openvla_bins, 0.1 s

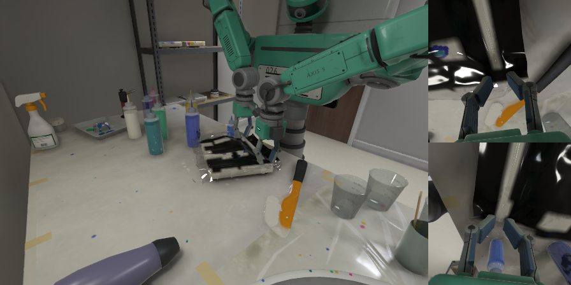R 112 -30 817, 0 90 44, -97 12 -22, 21. L 163 54 645, 0 90 44, 97 -12 23, 29. Base. Camera 397, -1 -89 -45

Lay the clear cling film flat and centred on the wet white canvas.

129 128 128 128 128 128 62 129 128 128 128 128 128 64 128 128 128
